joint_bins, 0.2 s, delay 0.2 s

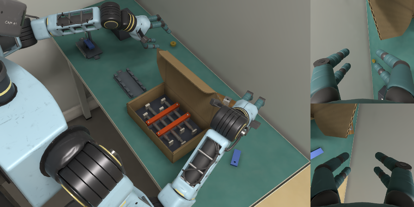R joints 10 18 12 119 25 -79 -5, 567 -337 1018, 79 5 -61, 61 4 79, 54, tips 19 -35 131, 19 35 131, -19 35 131, -19 -35 131. L joints 57 36 -59 93 43 -52 27, 657 95 1015, 71 -35 -61, -55 27 -79, 54, tips 18 36 132, 19 -35 131, -19 -35 131, -19 35 131. Torso joints 733. Base. Camera -49 -508 1777, 47 42 -78, 66 -75 -1

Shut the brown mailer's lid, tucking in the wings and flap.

131 124 119 127 119 129 134 123 128 128 128 128 128 128 128 128 128 128 128 128 127 124 127 131 121 124 136 125 128 128 128 128 128 128 128 128 128 128 128 128 128 128 128 128
